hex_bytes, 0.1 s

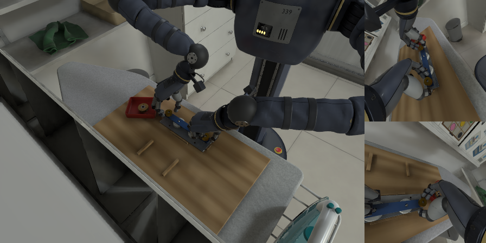R -78 601 537, 0 100 1, -97 0 -23, 33, tips 15 23 124, 24 71 125, 7 71 125, -10 41 62, -22 39 56. L 43 602 425, 0 100 0, 84 0 -54, 34, tips 15 -22 124, 23 -71 126, 6 -71 125, -10 -41 62, -22 -40 56. Base. Camera 1536, -4 78 63, 100 5 0

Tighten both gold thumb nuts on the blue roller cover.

800800800800800800C14800800800800800800800800800800800800800800800800800800800800800C0C800800800800800800800800800800800800800800800800800800
